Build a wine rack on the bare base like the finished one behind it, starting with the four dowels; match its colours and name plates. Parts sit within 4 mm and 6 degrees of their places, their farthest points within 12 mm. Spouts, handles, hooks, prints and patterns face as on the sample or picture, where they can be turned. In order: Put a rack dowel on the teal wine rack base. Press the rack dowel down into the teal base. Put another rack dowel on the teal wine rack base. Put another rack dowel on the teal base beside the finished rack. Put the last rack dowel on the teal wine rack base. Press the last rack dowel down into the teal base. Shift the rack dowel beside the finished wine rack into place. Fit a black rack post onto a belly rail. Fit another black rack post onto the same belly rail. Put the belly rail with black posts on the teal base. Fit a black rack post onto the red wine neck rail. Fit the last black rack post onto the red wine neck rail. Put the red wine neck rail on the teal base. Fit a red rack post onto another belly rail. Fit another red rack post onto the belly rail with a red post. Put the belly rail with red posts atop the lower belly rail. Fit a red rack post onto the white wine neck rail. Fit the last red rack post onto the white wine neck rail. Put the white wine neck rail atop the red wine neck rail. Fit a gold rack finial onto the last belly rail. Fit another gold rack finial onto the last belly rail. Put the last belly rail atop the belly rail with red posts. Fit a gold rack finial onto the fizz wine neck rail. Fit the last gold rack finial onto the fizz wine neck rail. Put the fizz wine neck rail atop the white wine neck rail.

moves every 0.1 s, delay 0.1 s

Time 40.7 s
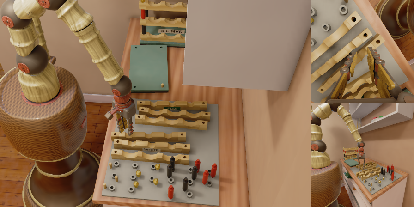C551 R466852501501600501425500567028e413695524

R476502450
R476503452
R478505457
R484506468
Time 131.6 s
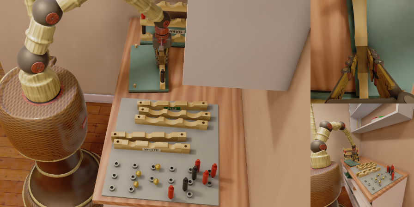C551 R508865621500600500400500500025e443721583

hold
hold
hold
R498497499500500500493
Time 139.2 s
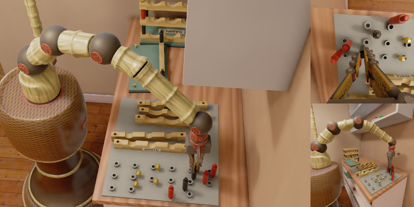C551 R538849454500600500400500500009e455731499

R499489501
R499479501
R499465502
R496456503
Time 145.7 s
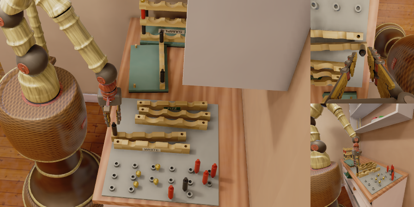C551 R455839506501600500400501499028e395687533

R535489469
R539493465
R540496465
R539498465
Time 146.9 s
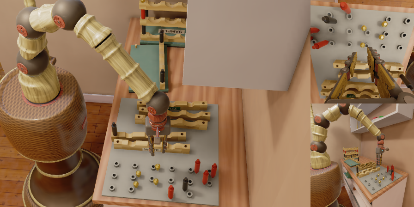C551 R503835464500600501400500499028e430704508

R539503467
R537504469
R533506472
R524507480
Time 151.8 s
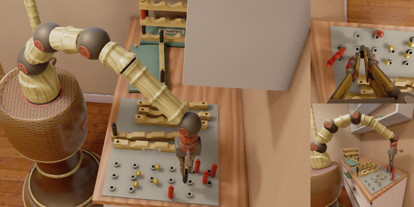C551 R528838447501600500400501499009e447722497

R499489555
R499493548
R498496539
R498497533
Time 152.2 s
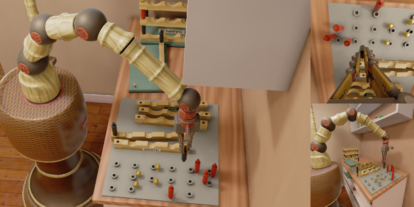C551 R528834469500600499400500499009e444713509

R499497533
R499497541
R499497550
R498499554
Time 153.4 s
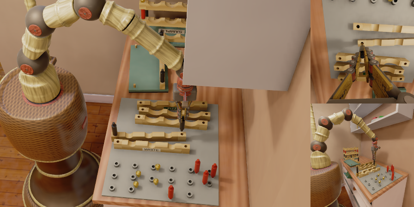C551 R528836508500600500400500499009e442707527

hold
hold
R499498498
hold
hold
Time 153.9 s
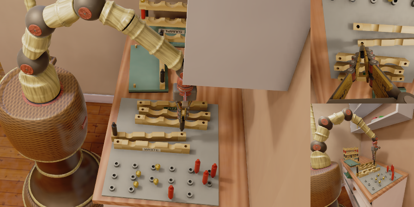C551 R528836507500600500400500499009e442707527

R498499499
hold
R499501497
R500504494500500499500
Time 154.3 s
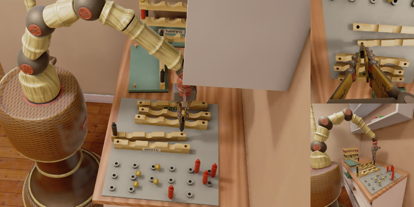C551 R528836507500600500400500499009e442707527

R499506493
R499505496
R499503499
R499502500
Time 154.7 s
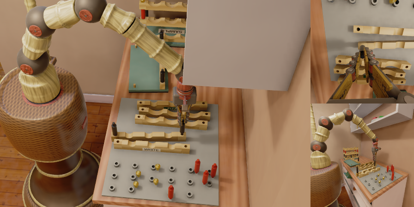C551 R528839505501600500400501499009e443709526

R498503500
R497506500
R496508500
R497510500
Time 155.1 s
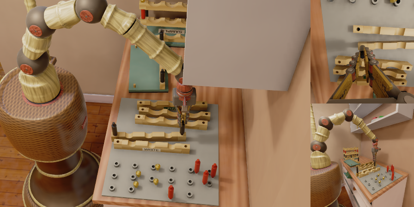C551 R528841505501600500400501499009e444709526

R497512500
R497514500
R496514500501500502500
R495514501
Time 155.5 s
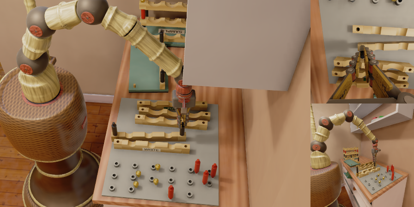C551 R528843505501600500400501499009e445711525

R494515501
hold
hold
R496507500500500501500
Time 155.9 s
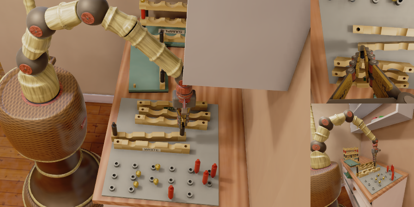C551 R528843505501600500400501499009e446711525

R498500500500500500512
R498498500
hold
R498498500
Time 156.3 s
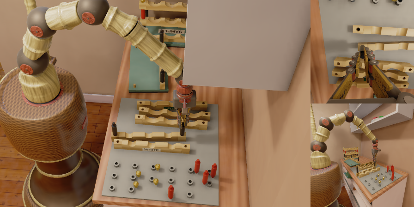C551 R528843505501600500400501499009e445711525

hold
hold
hold
hold
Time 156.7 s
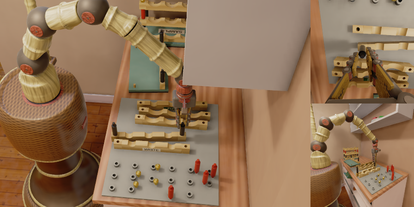C551 R528843506501600500400501499021e445711526

R499497499500500500517
R499491499500501500500
R499485499500502500500
R498480500500508500500
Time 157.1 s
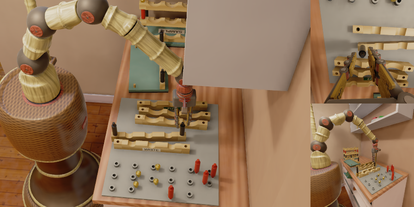C551 R528841505501600500400501500035e445710526

R496479500500514500500
R494478500501517500500
R491480499501518500500
R485485499500519500500
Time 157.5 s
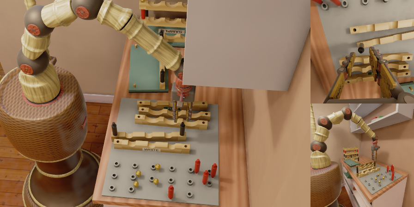C551 R527833506501600500402501520038e441706526

R480492500500518500500
R479499500500518500500
R480504499501518501500
R480509499501518501500
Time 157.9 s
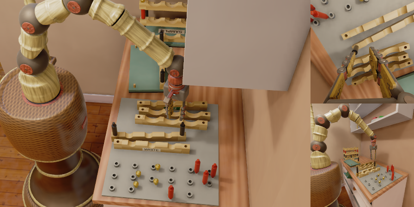C551 R519831506501600500411501546038e435701527

R481510500500518500500
R481511500500518500500
R481511500500518500500
R482512499500518500500
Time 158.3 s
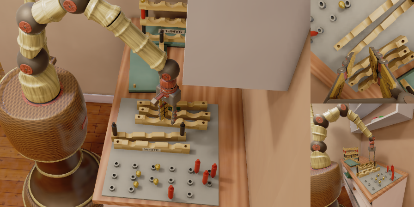C551 R511836506501600500427501568038e432700527

R483512499500518500500
R483513500501518501500
R484513500501518500500
R484514500500518500500
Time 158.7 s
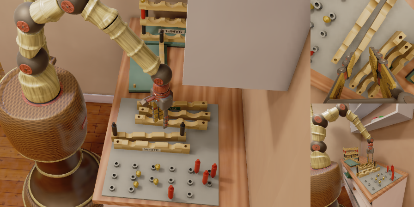C551 R505842506500600500448500585038e430701527

R483514500500518500500
R483513500500518500500
R484513500500518500500
R484514500500518500500
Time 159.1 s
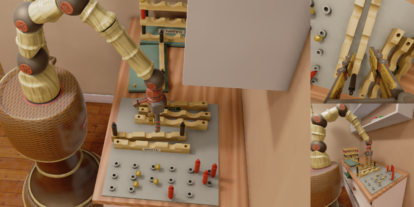C551 R498848506500600500472500596038e429701526

R485514500500517500500
R486512499500516500500
R487510500501514500500
R492505500500508500500
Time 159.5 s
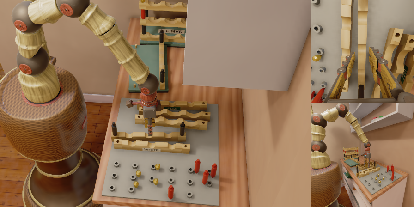C551 R492855506500600500497500600038e429703526

hold
R499499500500500500500
hold
hold
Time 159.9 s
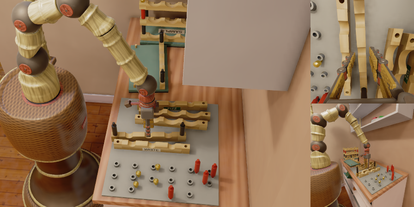C551 R491856506500600500502500600038e429703525

R499506499
R499513498
R499520499
R500521499
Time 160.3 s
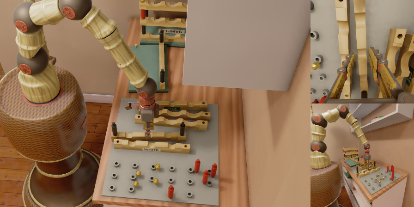C551 R491860506500600500502500600038e431705524

R499520500
R499515500
R499508500
hold
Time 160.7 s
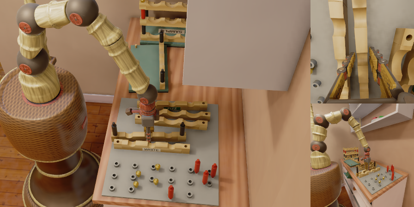C551 R491868506500600500502500600038e436710523

hold
R499498500500500500462
hold
hold
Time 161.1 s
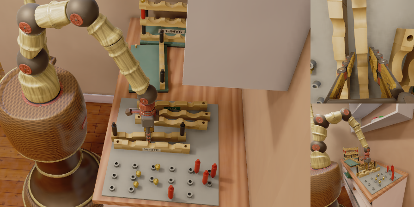C551 R491868506500600500501500600038e437711523

hold
hold
hold
hold
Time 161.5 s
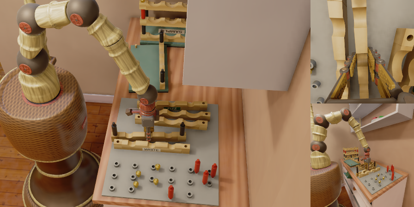C551 R491868506500600500501500600026e437711523

hold
hold
hold
R498490499
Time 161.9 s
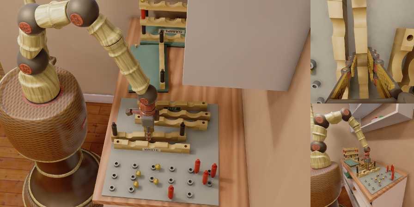C551 R491868506500600500501500600025e437711523

R498479500500499500500
R499465500500495500500
R498457501500490500500
R499452503500486500500
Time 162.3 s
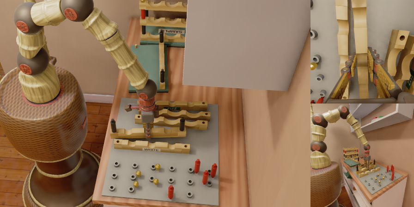C551 R491859506500600500496500600025e432706524

R497452507500483500500
R496453512500482500500
R495456518500482501500
R493461526500482501500
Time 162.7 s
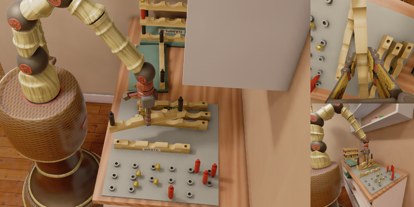C551 R490839510501600500472501596025e420695529

R491467533501481500500
R489475539501481500500
R487484542501482501500
R487493544500482501500
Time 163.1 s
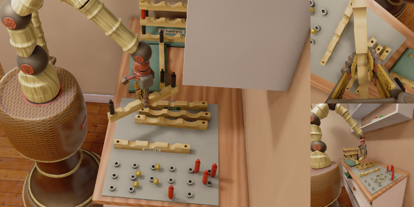C551 R486827524500600500447501585025e409689536

R488498545501482500500
R487503546501481500500
R486506545501481500500
R487508545501482500500
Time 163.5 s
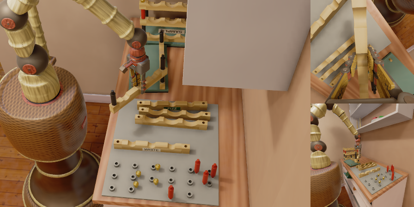C551 R481828544500600499426501568025e404687543

R487508544501482500500
R487508545501482500500
R487508545501481500500
R487509545501481500500
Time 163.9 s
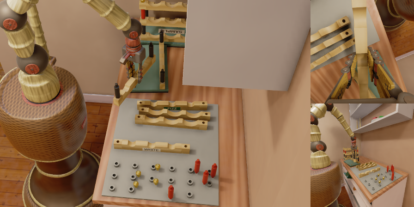C551 R476832563500600499411501546025e404687549

R487509544501482500500
R487510544501482500500
R487511544502482500500
R488512544502481500500
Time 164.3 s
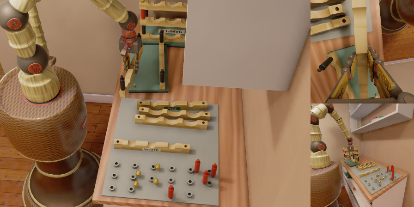C551 R471837582500600499402501520025e405689555

R488514543501483500500
R488518541501489500500
R489521536
R493519524
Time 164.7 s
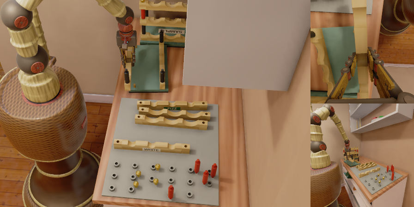C551 R467844600500600499400500500025e409692564

R496515512
R498508504501500500500
hold
hold
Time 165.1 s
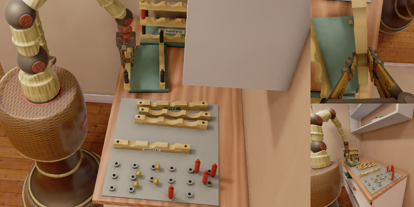C551 R465850605500600500400500500025e413696570

hold
R502500507
R506503515
R510505523
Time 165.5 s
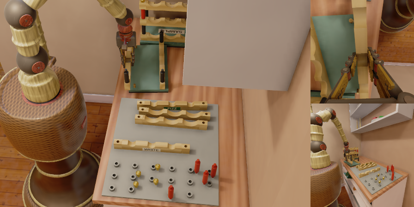C551 R466850607500600500400500500025e413697571

R512506526
R512506526
R510507522
R506508514
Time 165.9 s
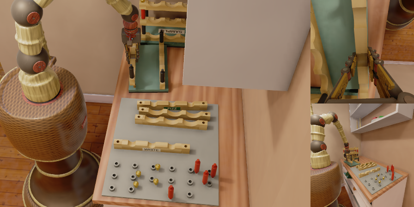C551 R472854618500600499400500500025e419701578

R502508506
R500507501
R499506500
R499505499
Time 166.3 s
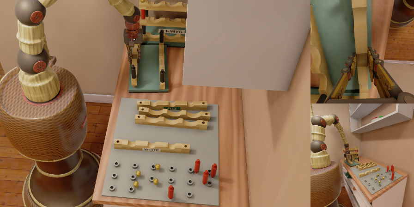C551 R473858621500600500400500500025e422705581

R499505499
R499505499
R498505499
hold
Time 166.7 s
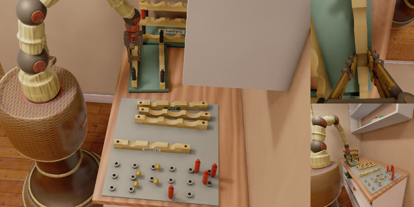C551 R473861621500600500400500500025e424707582

hold
hold
hold
R499501500
R499503500
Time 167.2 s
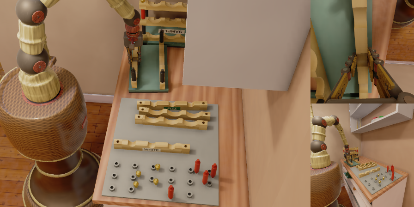C551 R473862621500600500400500500025e424707583

R499505500
R499505500
R499505499
R498504499
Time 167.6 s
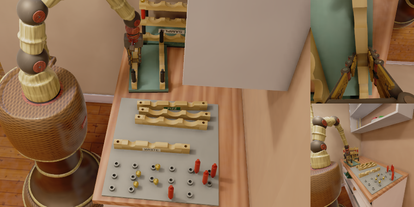C551 R473865621500600500400500500026e425709584

hold
hold
R498500499
R499499500500500500510
R499498500500500500509
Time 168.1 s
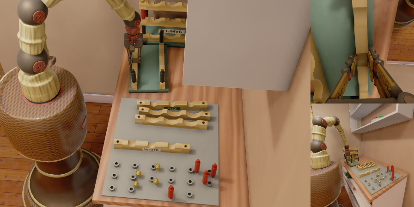C551 R473865621500600500400500500025e425709584

hold
hold
hold
hold
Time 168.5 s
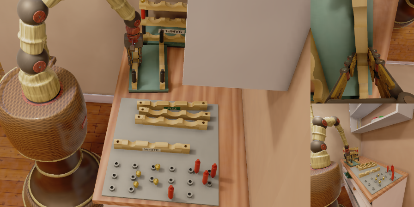C551 R473865621500600500400500500033e425709584

R499496498500500500493
R499489498
R499480499
R499475499
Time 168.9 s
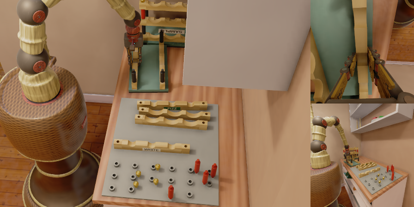C551 R473863621500600500400500500028e425708583

R499473498
R502467493
R505461486
R511461473
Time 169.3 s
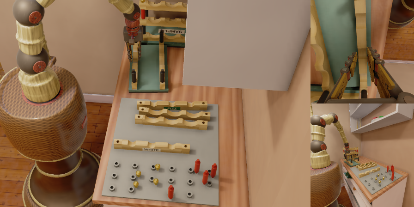C551 R474852620500600500400500500028e420702579

R515465462
R519474454
R521482451
R522490449
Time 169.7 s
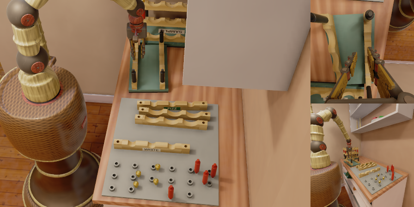C551 R480838605500600501400500500028e415694567

R522494448
R521497447
R522499447
R522500446499500499500
